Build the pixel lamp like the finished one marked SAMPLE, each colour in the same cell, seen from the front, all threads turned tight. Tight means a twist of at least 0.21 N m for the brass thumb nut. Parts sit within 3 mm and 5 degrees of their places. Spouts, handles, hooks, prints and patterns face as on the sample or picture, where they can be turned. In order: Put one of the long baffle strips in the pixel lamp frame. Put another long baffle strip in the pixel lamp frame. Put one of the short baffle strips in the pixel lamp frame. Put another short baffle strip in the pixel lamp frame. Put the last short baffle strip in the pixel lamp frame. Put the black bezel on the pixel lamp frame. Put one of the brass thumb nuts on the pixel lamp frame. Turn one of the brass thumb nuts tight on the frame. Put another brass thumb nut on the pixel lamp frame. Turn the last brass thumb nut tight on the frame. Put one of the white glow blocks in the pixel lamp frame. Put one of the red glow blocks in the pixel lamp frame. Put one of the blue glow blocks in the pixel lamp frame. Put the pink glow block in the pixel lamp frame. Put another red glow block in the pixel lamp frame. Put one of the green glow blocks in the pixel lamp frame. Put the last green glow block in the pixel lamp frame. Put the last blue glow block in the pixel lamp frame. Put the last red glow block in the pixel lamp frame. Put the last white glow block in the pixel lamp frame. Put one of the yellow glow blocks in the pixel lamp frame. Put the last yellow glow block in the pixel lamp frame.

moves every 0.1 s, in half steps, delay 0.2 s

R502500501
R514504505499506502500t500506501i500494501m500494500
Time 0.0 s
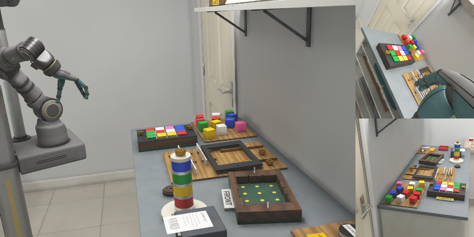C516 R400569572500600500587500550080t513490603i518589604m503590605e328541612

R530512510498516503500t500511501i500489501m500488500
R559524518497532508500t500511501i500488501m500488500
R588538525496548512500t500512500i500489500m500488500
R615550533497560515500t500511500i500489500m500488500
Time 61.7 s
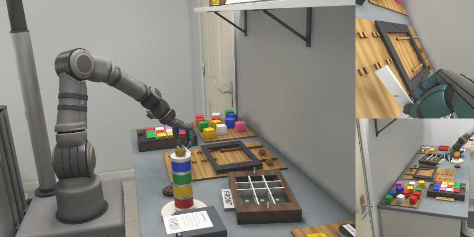C516 R500617557503598478594505534000t513533604i518545606m504546605e426532508

R604488386491464508500
R604490386491462506500
R604490386492456504500
R603494384494452501500
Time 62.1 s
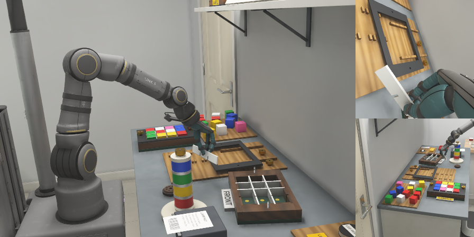C516 R518615537502597474584512552000t513533604i518545606m504546605e433531502

R603498384497442498500
R601502383501434496500
R596508387509422492500
R587516393516414489500e609558444
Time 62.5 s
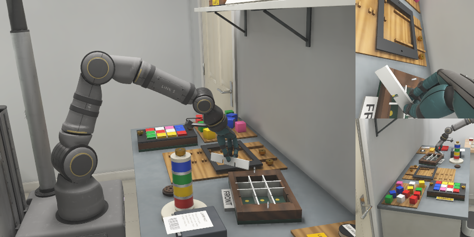C516 R536614517509596473564515575000t513533604i518545606m504546605e444533499

R574532406521414488500e612576439
R563548422520424490500
R540556450514450495500
R519552474507474498500
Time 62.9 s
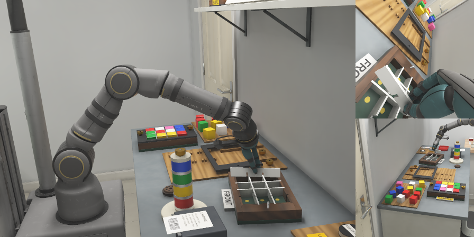C516 R552618500524597490520505598000t513533604i518545606m504546605e462543490

R503534492
hold
R500504500
hold
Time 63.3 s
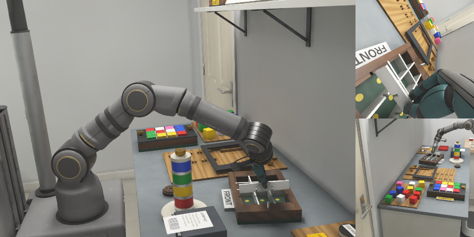C516 R555626496527596499503500600000t513533604i518545606m504546605e473553484

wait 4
Rt502508497m500496498
R499498502
hold
hold
